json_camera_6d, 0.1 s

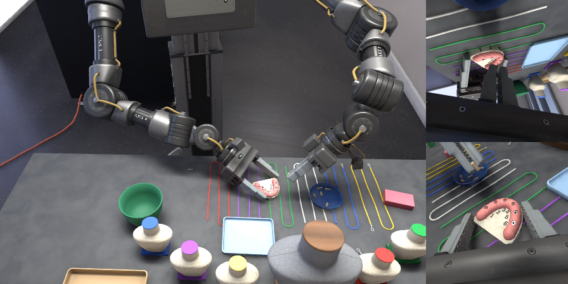R 147 116 945, 78 62 -4, -51 60 -61, 73. L 205 86 894, -63 63 46, -29 36 -89, 4. Camera 759, -2 -72 -69
{"right": {"position": [0.147, 0.116, 0.945], "rotation": [0.354, -0.503, -0.788, -0.509, 0.603, -0.614], "gripper": 0.073}, "left": {"position": [0.205, 0.086, 0.894], "rotation": [0.725, 0.688, 0.040, -0.289, 0.355, -0.889], "gripper": 0.004}}

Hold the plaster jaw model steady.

{"right": {"position": [0.147, 0.116, 0.945], "rotation": [0.355, -0.503, -0.788, -0.509, 0.603, -0.614], "gripper": 0.061}, "left": {"position": [0.198, 0.088, 0.897], "rotation": [0.745, 0.640, 0.188, -0.208, 0.491, -0.846], "gripper": 0.004}}
